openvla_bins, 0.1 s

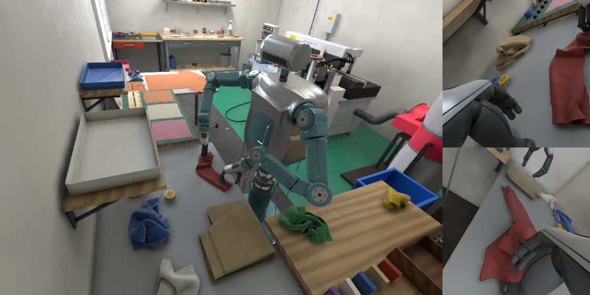R -105 33 1363, -7 82 56, 1 56 -83, 31, tips 15 24 124, 21 70 126, 4 70 125. L 44 169 1035, -7 80 59, 100 7 3, 45, tips 15 -17 124, 21 -77 126, 4 -77 125. Base. Camera 860, 7 -80 -59

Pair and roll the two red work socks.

128 129 128 128 128 128 83 128 128 128 128 128 128 128 128 128 128 128 128 128 128 128 120 128 128 128 128 128 128 128 128 128 128 128 128
